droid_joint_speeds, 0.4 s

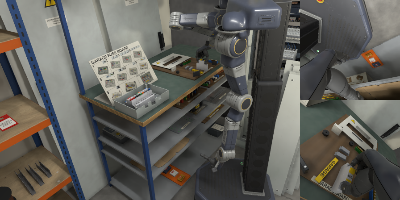R joints 23 84 125 122 -35 -88 -131, 218 -464 933, 0 0 -100, 88 -47 0, 29, tips 15 16 125, 15 76 126, 6 44 74, -10 41 65, -21 39 59. L joints 38 -9 2 17 70 -37 47, 171 92 513, 72 -58 -38, 49 5 87, 96, tips 15 12 123, 21 -106 124, 4 -106 125, -13 -107 122, -28 -104 102. Torso joints 661. Base. Camera 162 1231 1616, 23 -84 -50, -97 -21 -10

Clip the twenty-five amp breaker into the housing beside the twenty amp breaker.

[0.00, 0.00, 0.00, 0.00, 0.00, 0.00, 0.00, 0.88, 0.002, 0.024, -0.005, 0.005, -0.023, -0.004, 0.002, 0.000, -0.003, 0.000, 0.000, -0.004, 0.000, 0.001, -0.006, 0.00, 0.00, 0.00, 0.00, 0.00, 0.00, 0.00, 0.00, 0.000, 0.000, 0.000, 0.000, 0.000, 0.000, 0.000, 0.000, 0.000, 0.000, 0.000, 0.000, 0.000, 0.000, 0.000, 0.000, 0.000, 0.000, 0.000]
